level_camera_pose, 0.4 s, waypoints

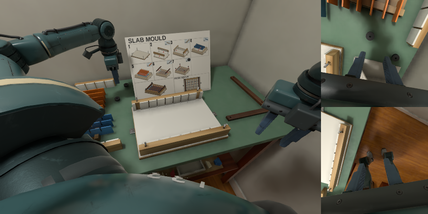R 261 271 173, 0 100 -1, 77 0 -64, 41. L -207 364 543, 0 100 0, -27 0 96, 40. Base. Head 40 46. Camera 484, 0 72 70, 100 0 0
R565568293500600499577500436041 L448591386500600500473500596040 B500500500 E500500

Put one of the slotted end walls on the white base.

R565568293500600499577499436041 L413594402499600500473500596040
